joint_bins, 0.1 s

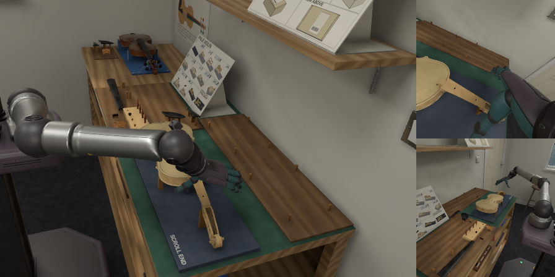R joints 83 77 88 49 -47 73 -29, 502 -468 147, 1 28 -96, 100 -4 0, 96, tips 14 -36 107, 21 129 108, 4 129 109, -13 127 107, -32 120 90. Torso joints 626. Base. Camera 169 -1175 775, 36 78 -52, 92 -37 8

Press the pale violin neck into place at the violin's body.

128 128 128 128 128 128 127 255 128 128 128 128 128 128 128 129 128 128 128 128 128 128 127 128 128 128 128
